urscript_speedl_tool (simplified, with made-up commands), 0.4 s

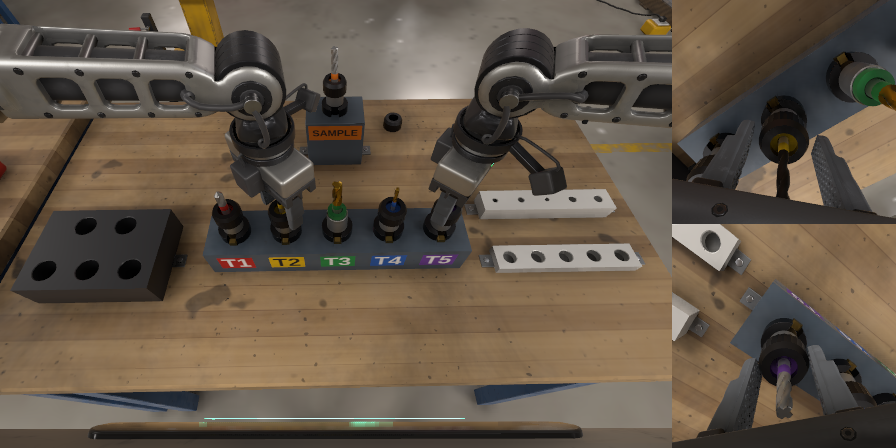R 166 392 285, -1 100 0, -62 0 -78, 43. L -79 391 280, 0 100 0, 70 0 -71, 52. Base. Head 0 57. Camera 518, 0 84 54, 100 0 0

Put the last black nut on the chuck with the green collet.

right: speedl(in_tool([0.000, 0.000, 0.000, 0.00, 0.00, 0.00]), a=5)
right: rq_move(132)
left: speedl(in_tool([0.000, 0.000, 0.000, 0.00, 0.00, 0.00]), a=5)
left: rq_move(132)
set_base([0.000, 0.000, 0.000])
set_head([0.00, 0.00])
